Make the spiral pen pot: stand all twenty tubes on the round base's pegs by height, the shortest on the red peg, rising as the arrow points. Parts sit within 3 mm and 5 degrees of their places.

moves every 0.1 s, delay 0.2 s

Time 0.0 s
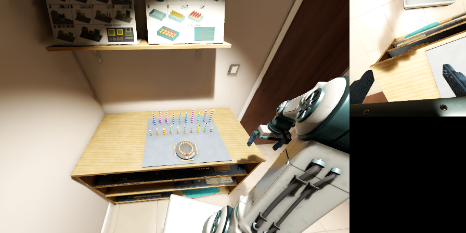C542 R610625334500600500402500520110e560523275

hold
B504500506
B513500520
B524501540
R499501503 B533502556
B537502562
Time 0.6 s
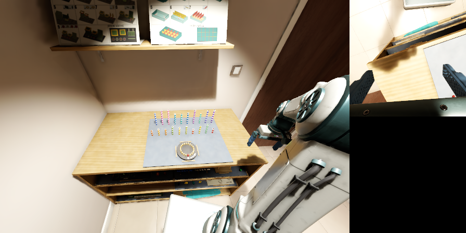C541 R610625334499600500402499520110e560523274

B536502557
B529501546
B519501530
hold
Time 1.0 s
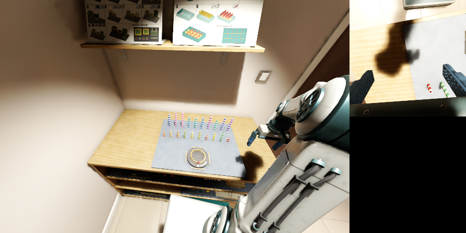C542 R610626334499600500402500520110e560523273

R501499497
hold
hold
hold
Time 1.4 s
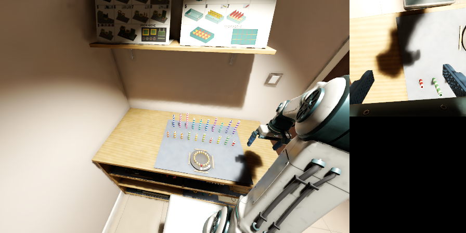C542 R610625334500600500402500520110e560523275

hold
R500507507500503500470
R499515516500508500460
R499523524500512500460
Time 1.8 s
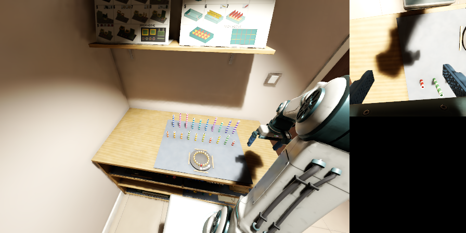C542 R610626334500600500402500520110e560523275

R499528528500515500460
R498532533500518500470
R498535536501519500500
R498536538501519500500
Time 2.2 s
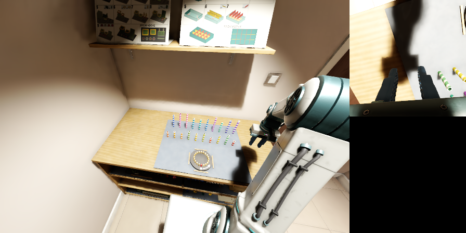C542 R609636344499600500408500538028e564527284

R499537538500520500500
R498536538500520499500
R498535536501519499500
R498530531501518500500
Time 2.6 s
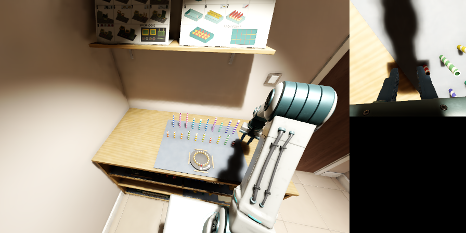C542 R608652360499600499423500563028e568537301

R499527527500517500500
R499520521500514500500
R499514515501510500500
R500507507501505500500
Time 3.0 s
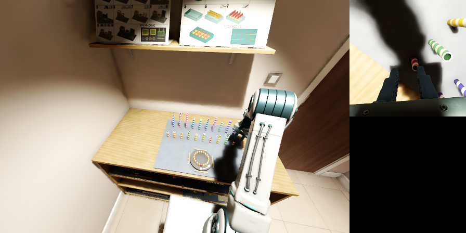C542 R607665373500600499441501581028e568548315

hold
hold
R500499500
R500501500
R500509500
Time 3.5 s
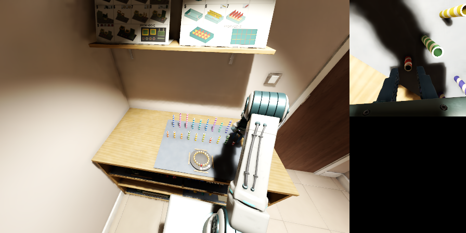C542 R607667376500600500447500585028e568552319

R499518500
R499521501
R499518501
R500510500
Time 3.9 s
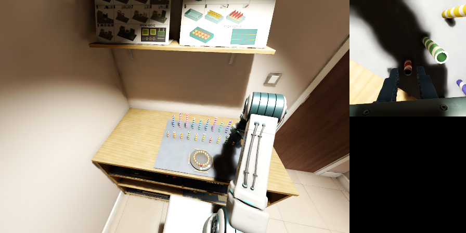C542 R607672376500600500447500585028e569554321

hold
hold
R500500500500500500482
hold
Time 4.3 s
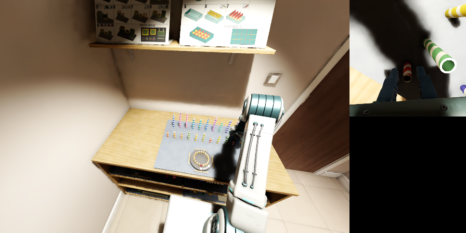C542 R607676376500600500447500585028e570557323

hold
R500500500500500500497
R500500500500500500497
R500500500500500500497
R500500500500500500497
R500500500500500500497
R500500500500500500497
R500499500500500500497
R500490500500500500497
R499481498500500500497
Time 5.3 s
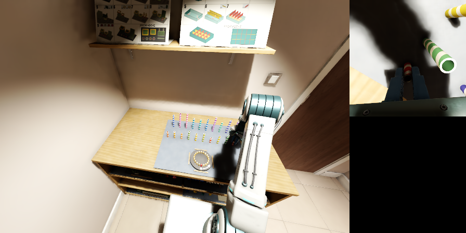C542 R607676376500600500447500585013e570557323

R493477491
R485480483
R474484476500500500497
R465488472500500500497
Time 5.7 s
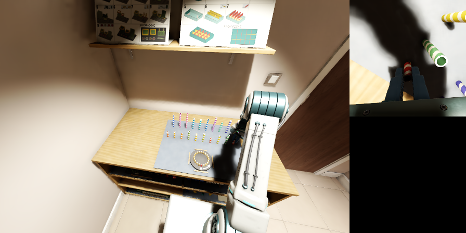C542 R605669374500600500447500585013e568552319

R458491469
R454494469
R452496469
R452497470
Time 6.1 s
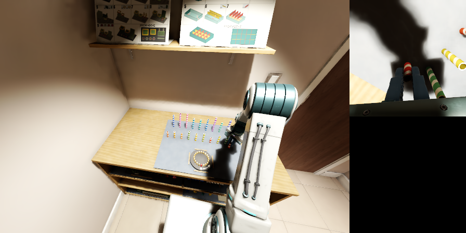C542 R590664362500600500447500585013e560541311

R451499472
R451500473
R450501473
R451502473
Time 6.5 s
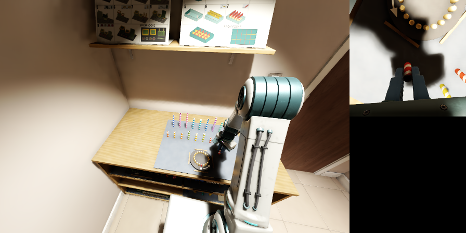C542 R569663350500600500447500585013e550533302

R454503476
R459504479
R468505483
R478505488
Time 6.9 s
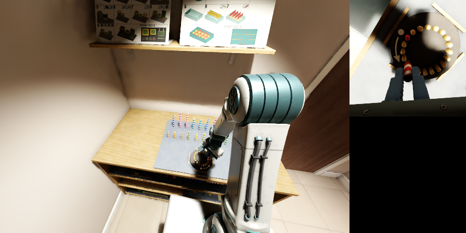C542 R549664339500600500447500585013e540529294

R488503494
hold
hold
hold
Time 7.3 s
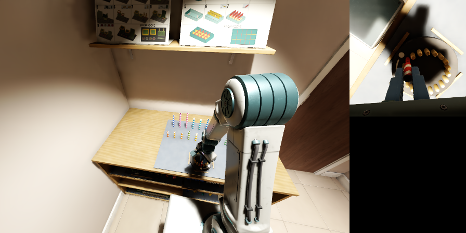C542 R541665334500600500447500585013e536528292

R500503500
R499505500
R500506500
R500505500
R500507500
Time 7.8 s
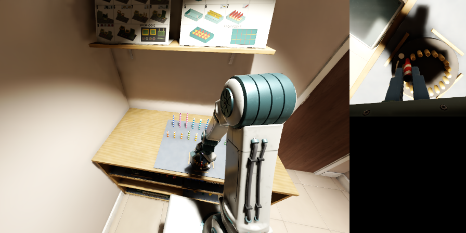C542 R541666334500600500447500585013e536529294

R500510500
R500512500
R500511500
R500507499
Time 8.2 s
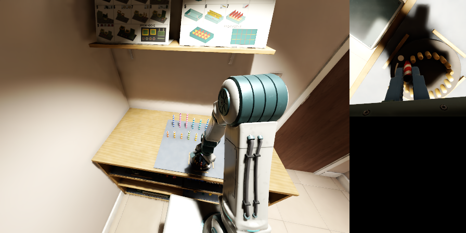C542 R541670334500600500447500585013e536530297

hold
hold
R500500500500500500509
hold
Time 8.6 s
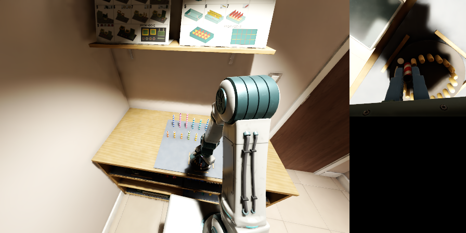C542 R541673334500600500447500585013e536532300

hold
hold
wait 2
R500490500
R501480501
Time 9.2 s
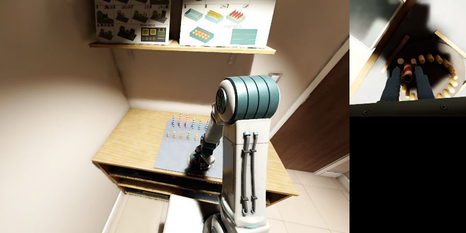C542 R541673334500600500447500585022e536532300

R506477509500503500500
R512481521500506500506
R518486534500510500500
R523490541500513500500
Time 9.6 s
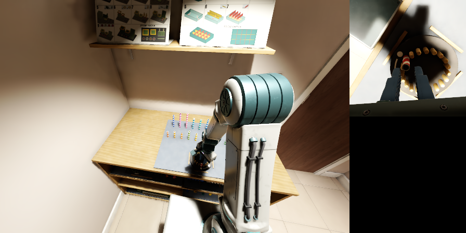C542 R542665337500600500449500586024e536529294

R525495546500515500500
R527499549500516500500
R527503550500517500500
R527505549500518500500
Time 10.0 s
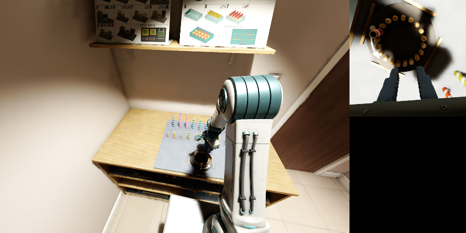C542 R552662355500600500467500594028e538532300

R526507546500517500500
R523508541501514500500
R518510532501511500500
R512510522501508500500
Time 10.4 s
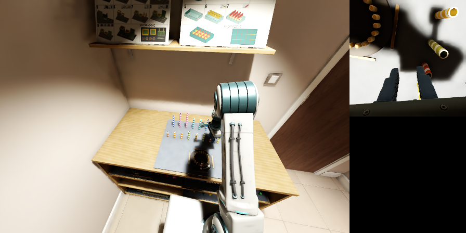C542 R563664375500600499491501600028e540542314

R507507511
hold
hold
hold
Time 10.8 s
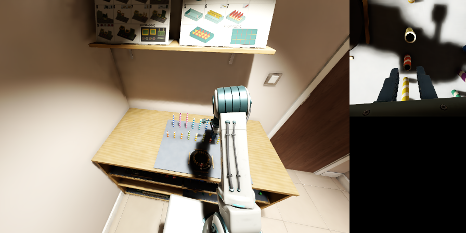C542 R568668383500600500500500600028e542549321

R499508500
R498515500
R499517500
R499514500
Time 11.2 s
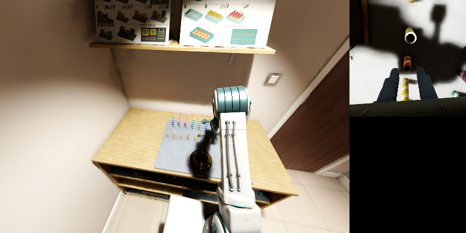C542 R567670383500600500500500600028e542550322

R500508500
R500504500
hold
R500500500500500500482
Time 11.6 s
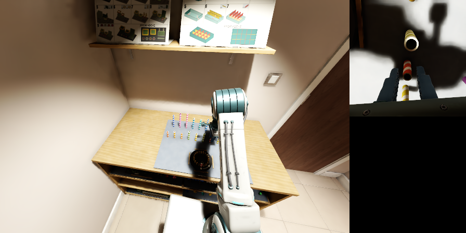C542 R567675383500600500500500600028e542553324

hold
hold
hold
hold
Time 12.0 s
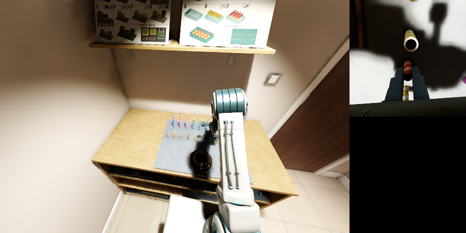C542 R567675383500600500500500600013e542553325

hold
R501489500
R500480499
R496477489
R491480478
R486484466
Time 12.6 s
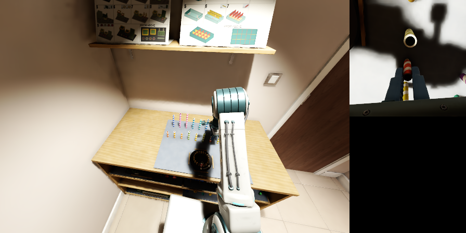C542 R567671383500600500500500600013e542551323

R482488457
R480492451
R479495448
R479497447
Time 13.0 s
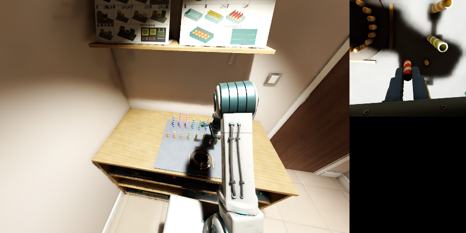C542 R562664370500600501500499600013e539541312

R479499448
R481502452
R483504457
R486507467
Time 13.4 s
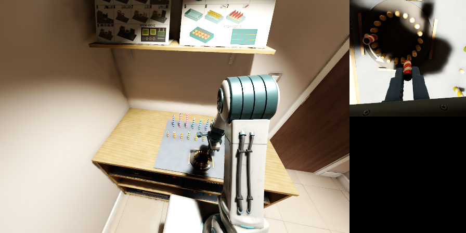C542 R553662348500600501500499600013e536531298

R490508478
R495505489
hold
R500500499
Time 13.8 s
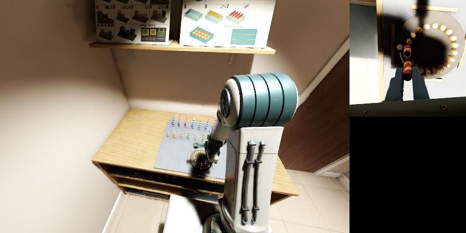C542 R547665333500600501501499600013e535528292

hold
R500500501
R498500503500500499500
R497501506
